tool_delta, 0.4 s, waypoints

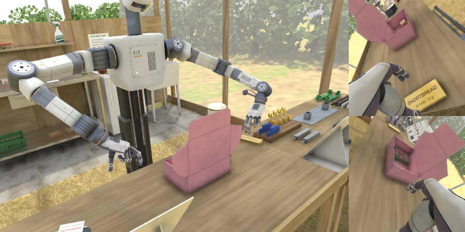R -232 530 849, 10 99 -7, 98 -9 19, 96, tips 15 -12 123, 24 104 125, 6 106 125, -10 40 67, -22 39 60. L 387 582 1242, 0 100 0, 66 0 76, 75, tips 15 -2 125, 24 -92 126, 7 -92 125, -10 -40 66, -22 -39 60. Base. Camera 669, -2 36 93, 100 7 0

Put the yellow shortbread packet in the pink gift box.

R500500500t500500500i500502499m500500500r500500500l500500500 L501501571t499499500i500500500m500500500r500500500l500500500 B500500500
